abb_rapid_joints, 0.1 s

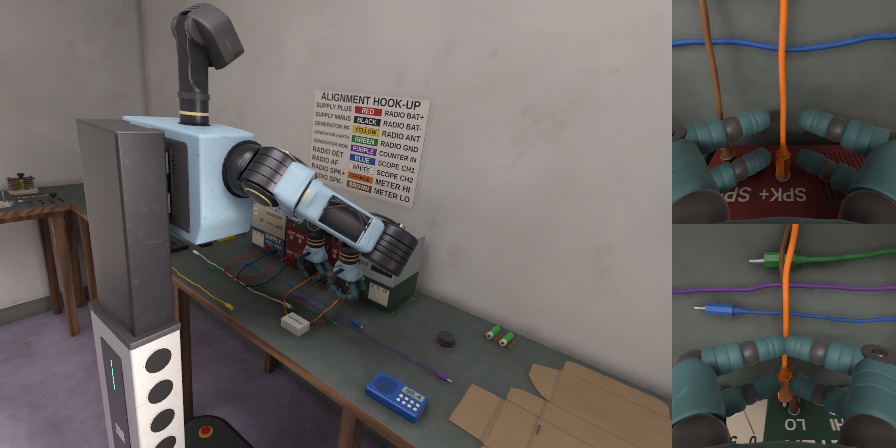R joints 48 54 -77 108 58 -76 -34, 413 -217 827, 4 0 -100, 1 100 0, 0, tips 19 -5 107, 19 6 108, -19 11 107, -19 -10 108. L joints 64 2 -96 63 65 -71 -24, 470 -39 803, 6 0 -100, 2 100 0, 20, tips 19 19 110, 19 -18 109, -19 -18 110, -19 18 109. Torso joints 759. Base. Camera -402 -761 1403, 76 57 -32, 62 -78 10
T_ROB_R: MoveAbsJ [48.2,53.8,-77.3,108.1,57.8,-75.9,-34.1], vmax, fine, tool0;
T_ROB_R: g_MoveTo 0.0;
T_ROB_R: Set_thumb [18.6,-5.0,107.3];
T_ROB_R: Set_index [18.6,6.0,107.8];
T_ROB_R: Set_middle [-18.6,10.9,107.2];
T_ROB_R: Set_ring [-18.6,-10.0,107.6];
T_ROB_L: MoveAbsJ [63.6,1.6,-95.8,63.3,65.1,-71.4,-23.9], vmax, fine, tool0;
T_ROB_L: g_MoveTo 20.3;
T_ROB_L: Set_thumb [18.6,18.6,109.7];
T_ROB_L: Set_index [18.6,-17.9,109.3];
T_ROB_L: Set_middle [-18.6,-18.4,109.5];
T_ROB_L: Set_ring [-18.6,18.1,109.2];
Set_torso [759.4];
Set_base [0.0,0.0,0.0];

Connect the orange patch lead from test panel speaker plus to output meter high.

T_ROB_R: Set_thumb [18.6,3.9,100.1];
T_ROB_R: Set_index [18.6,-8.6,95.3];
T_ROB_R: Set_middle [-18.6,-4.0,95.2];
T_ROB_R: Set_ring [-18.6,4.4,96.2];
T_ROB_L: MoveAbsJ [63.9,1.9,-95.6,64.3,65.2,-71.9,-23.4], vmax, fine, tool0;
T_ROB_L: g_MoveTo 19.3;
T_ROB_L: Set_thumb [18.6,17.8,109.7];
T_ROB_L: Set_index [18.6,-17.7,109.5];
T_ROB_L: Set_middle [-18.6,-18.1,109.3];
T_ROB_L: Set_ring [-18.6,18.1,109.0];
Set_base [0.2,-0.1,0.0];
